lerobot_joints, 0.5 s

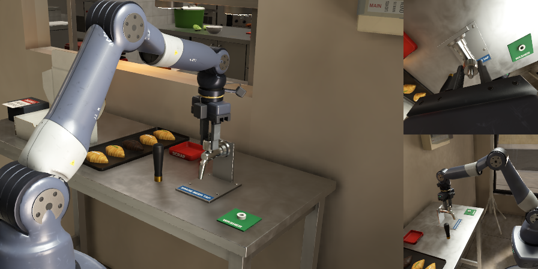R joints 11 42 61 0 76 -165, 594 -102 135, 0 0 -100, -43 -90 0, 33. Torso joints 483. Base. Camera -499 -627 576, 85 42 -33, 46 -89 3
{"j1.pos": 11.0, "j2.pos": 42.3, "j3.pos": 61.3, "j4.pos": 0.3, "j5.pos": 76.3, "j6.pos": -165.4, "grip.pos": 30, "t1.pos": 483.3, "forward.pos": 0.0, "left.pos": 0.0, "turn_left.pos": 0.0}

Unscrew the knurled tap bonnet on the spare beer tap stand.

{"j1.pos": 11.1, "j2.pos": 42.1, "j3.pos": 61.7, "j4.pos": 0.3, "j5.pos": 75.7, "j6.pos": -166.1, "grip.pos": 41, "t1.pos": 483.4, "forward.pos": -0.1, "left.pos": -0.1, "turn_left.pos": 0.0}
